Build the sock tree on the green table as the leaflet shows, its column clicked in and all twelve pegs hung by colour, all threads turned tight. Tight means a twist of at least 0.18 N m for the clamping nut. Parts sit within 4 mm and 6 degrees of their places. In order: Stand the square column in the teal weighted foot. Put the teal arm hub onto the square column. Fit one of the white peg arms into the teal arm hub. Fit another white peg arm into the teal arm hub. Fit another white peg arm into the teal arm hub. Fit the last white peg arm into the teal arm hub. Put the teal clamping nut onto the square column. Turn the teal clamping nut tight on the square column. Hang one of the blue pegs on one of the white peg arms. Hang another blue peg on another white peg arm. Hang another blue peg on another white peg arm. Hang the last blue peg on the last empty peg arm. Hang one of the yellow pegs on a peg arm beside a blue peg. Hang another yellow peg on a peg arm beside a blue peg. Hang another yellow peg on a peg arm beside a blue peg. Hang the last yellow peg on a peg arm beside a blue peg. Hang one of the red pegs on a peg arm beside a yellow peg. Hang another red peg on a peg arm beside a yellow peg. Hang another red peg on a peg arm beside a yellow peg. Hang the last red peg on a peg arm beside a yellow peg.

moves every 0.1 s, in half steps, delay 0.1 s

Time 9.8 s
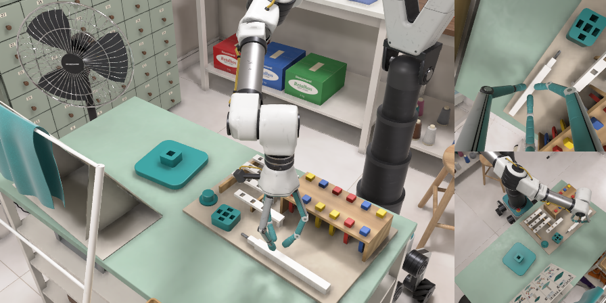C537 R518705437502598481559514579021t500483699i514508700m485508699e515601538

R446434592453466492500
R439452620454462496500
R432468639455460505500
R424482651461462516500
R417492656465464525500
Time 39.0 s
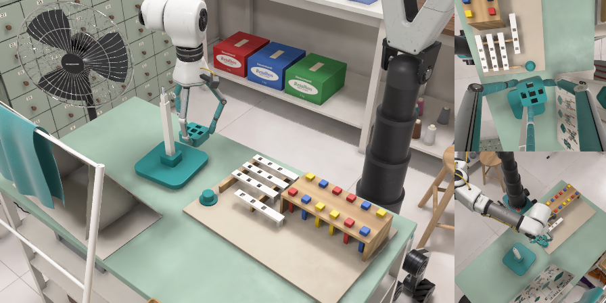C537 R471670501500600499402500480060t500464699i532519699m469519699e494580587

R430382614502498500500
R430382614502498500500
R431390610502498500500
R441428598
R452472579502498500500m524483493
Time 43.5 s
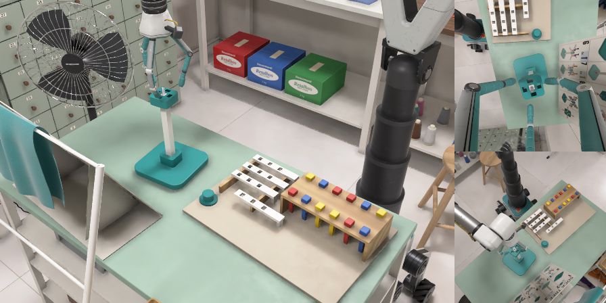C537 R453660529500600500403500476073t500457699i537522699m463522699e493578609

R504496499
hold
R504492499t500502500i498499500m502499500
R507472497t500508500i493496500m507496500
R514452490500498500500t500512500i490494500m510494500e503478492
R542454465500492500500t500511500i490494500m510494500
R571476439502484500500t500501500i499499500m501499500
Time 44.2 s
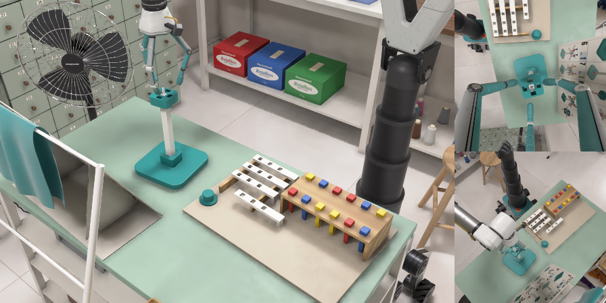C537 R453656528500600500403500476055t500467699i530517699m470517699e494575608

R596518415502478500500t500511498i486492497m515491497
R606552402502474500500t500501500i498499500m502499500
R610578401502472500500t500503501i497498501m503498501
R612590401502470502500t500508499i490494498m510494498e500526417
R612592403502470502500t500523494i473484490m528484490
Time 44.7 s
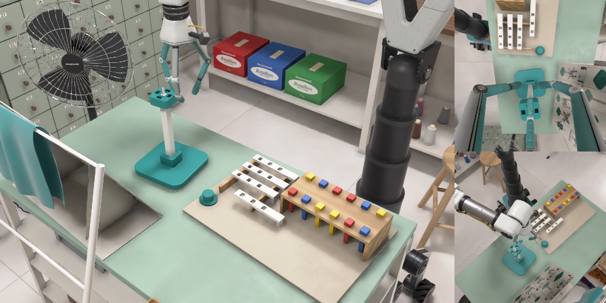C537 R471662512500600501408500462041t500472699i523513699m477513699e493577595

R612592401502468502500t500502499i498499499m502499499
R612592401502468500500t500490503i512507504m487508504
R612592401500466500500
R612594401500468500500
R610594403500468502500m498501500e529552389
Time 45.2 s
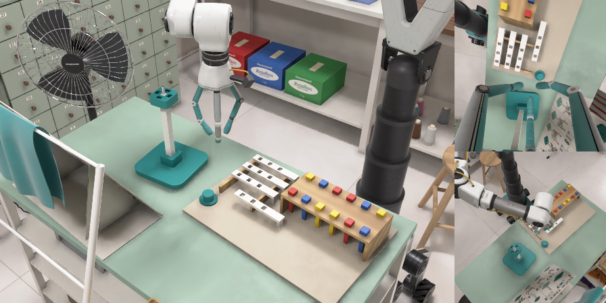C537 R491680493499600503418501443038t500474700i522512699m478513700e496584575

R612594401500470502500e537552387
R609592405500472502500e546552384
R598590413500476502500
R581586430500480502500
R554574454
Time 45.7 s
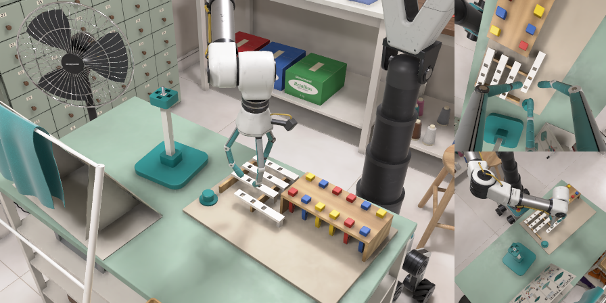C537 R511698475497600504430501429039t500474700i522513700m477513699e504594553

R530562477
R513540492
R506522499
hold
hold
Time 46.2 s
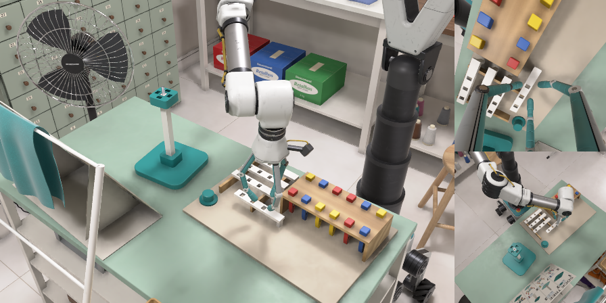C537 R516708471496600503433500426039t500474700i522513700m477513699e506599549

hold
hold
R500528500
R498552500
R500558500500498500500
R500542500
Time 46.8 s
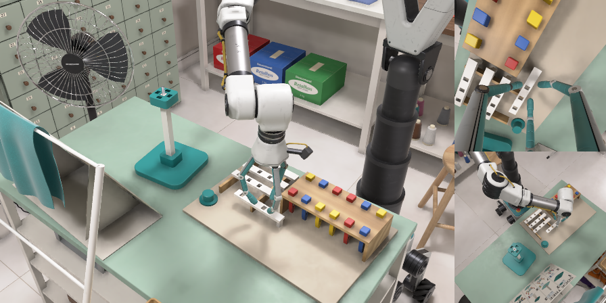C537 R515713471497600503433500426039t500474700i522513700m477513699e507603548

R504522501
hold
hold
R502498500
hold
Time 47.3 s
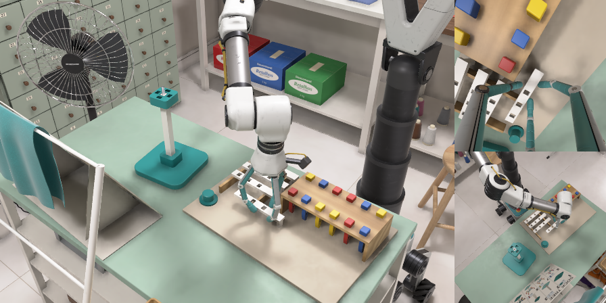C537 R515717471497600503434500425039t500474700i522513700m477513699e508605548

hold
Rt500511500i495497500m505497500
hold
hold
Rt500508499i495497500m505496500
Rt500512497i493495498m507494499
